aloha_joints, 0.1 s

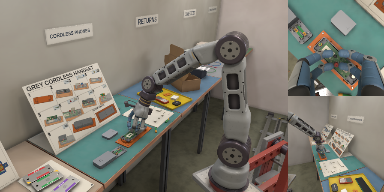R joints 57 5 124 24 36 34, 621 -361 836, 35 -12 -93, -31 -95 0, 10, tips 18 -13 131, 18 13 131, -18 14 131, -18 -14 131. Torso joints 178. Base. Camera 1078 524 1467, -46 -79 -41, -87 50 2
[0.997, 0.092, 2.167, 0.414, 0.621, 0.585, 0.08, 0.018, -0.013, 0.131, 0.018, 0.013, 0.131, -0.018, 0.014, 0.131, -0.018, -0.014, 0.131, 0.178, 0.000, 0.000, 0.000]

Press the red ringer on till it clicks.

[0.944, 0.140, 2.075, 0.196, 0.752, 0.814, 0.02, 0.018, -0.009, 0.131, 0.018, 0.008, 0.131, -0.018, 0.008, 0.131, -0.018, -0.009, 0.131, 0.178, 0.000, 0.000, 0.000]
